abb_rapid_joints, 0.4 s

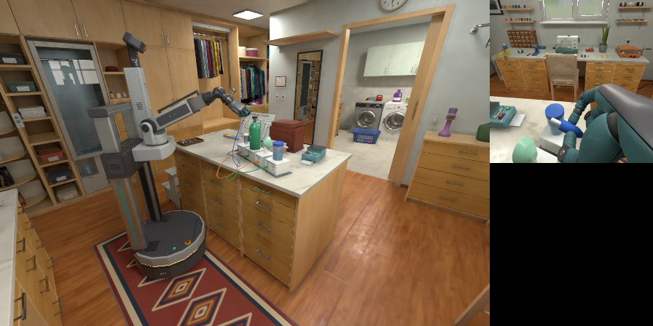R joints 15 113 67 -5 -62 58, 708 -160 1253, 53 31 -79, 50 -87 0, 0, tips 18 37 104, 23 60 105, 7 33 70, -8 28 64, -17 31 56. Torso joints 688. Base. Camera 574 -1472 1475, 7 92 -39, 100 -9 -3
MoveAbsJ [15.1,112.6,66.6,-5.0,-62.1,58.5], vmax, fine, tool0;
g_MoveTo 0.0;
Set_thumb [18.2,36.7,103.6];
Set_index [22.8,60.3,104.9];
Set_middle [6.9,32.6,69.8];
Set_ring [-8.4,28.5,63.8];
Set_little [-17.4,31.2,56.2];
Set_torso [688.0];
Set_base [0.0,0.0,0.0];

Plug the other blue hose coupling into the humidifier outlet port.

MoveAbsJ [19.8,108.1,100.6,-4.2,-60.5,53.1], vmax, fine, tool0;
Set_thumb [21.1,55.3,91.0];
Set_index [21.9,44.3,94.2];
Set_middle [6.9,32.7,69.8];
Set_ring [-8.5,29.1,62.6];
Set_little [-16.9,31.2,57.1];
Set_base [-0.1,0.1,0.0];
